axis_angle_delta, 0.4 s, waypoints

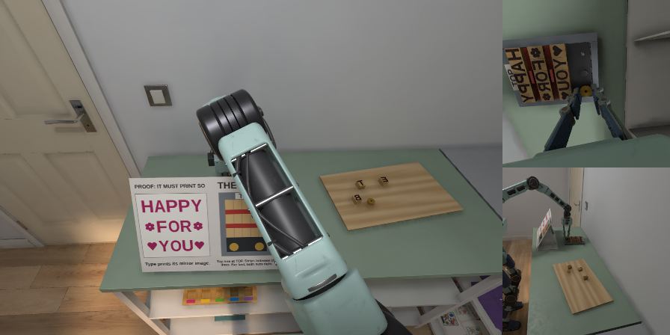R 613 209 854, -1 0 -100, -99 -13 1, 24. Base. Camera 1 133 1566, 71 -2 -71, -3 -100 0

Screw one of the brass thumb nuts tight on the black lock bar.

position: 0.2 -0.2 0.0; rotation: -0.02 0.00 -1.00 53.2; gripper: 2.0
base: 0.0 0.0 0.0
